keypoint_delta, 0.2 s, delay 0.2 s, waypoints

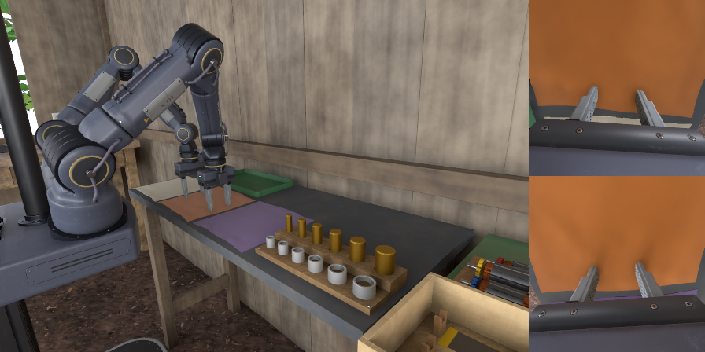R -168 345 959, 0 100 0, 79 0 62, 54. L -283 344 1104, 0 100 0, -79 0 -62, 55. Base. Camera 359, -2 26 97, 100 6 0

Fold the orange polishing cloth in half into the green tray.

R500502500504501503496501496 L500502501506501503495501495 B500500500
